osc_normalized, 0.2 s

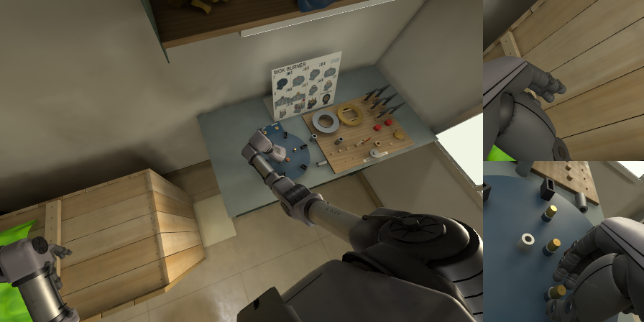R 422 -376 63, 0 1 -100, -60 -80 -1, 20, tips 15 29 124, 22 64 125, 5 64 125, -11 40 66, -27 38 59. L 410 524 292, -54 21 -81, -84 -13 52, 96, tips 15 12 123, 26 -105 124, 5 -106 125, -16 -106 122, -40 -102 103. Base. Camera 208 -29 943, 31 -19 -93, -53 -85 0

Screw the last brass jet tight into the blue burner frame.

[0.003, 0.000, 0.000, -0.002, 0.000, 0.622, 0.58, 0.000, 0.000, 0.000, 0.000, 0.000, 0.000, 0.000, 0.000, 0.000, 0.000, 0.000, 0.000, 0.000, 0.000, 0.000, 0.000, 0.000, 0.000, 0.000, 0.000, 0.000, -1.00, 0.000, 0.000, 0.000, 0.000, 0.000, 0.000, 0.000, 0.000, 0.000, 0.000, 0.000, 0.000, 0.000, 0.000, 0.000, 0.000, 0.000, 0.000]
